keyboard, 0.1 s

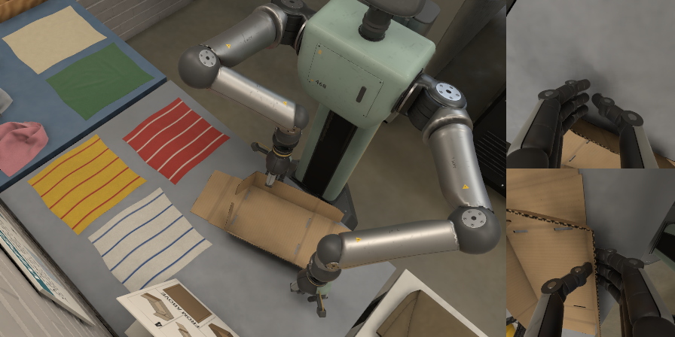R 156 1156 626, -9 98 -19, 42 21 88, 0, tips 0 -4 143, 23 10 146, 0 10 146, -23 10 146. L 250 1166 289, 0 100 -1, -100 0 -4, 3, tips 0 11 145, 23 -10 147, 0 -10 147, -23 -10 147. Base. Camera 1202, 7 86 50, 100 -8 0

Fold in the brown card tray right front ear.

L> d4 r3 w7 q2
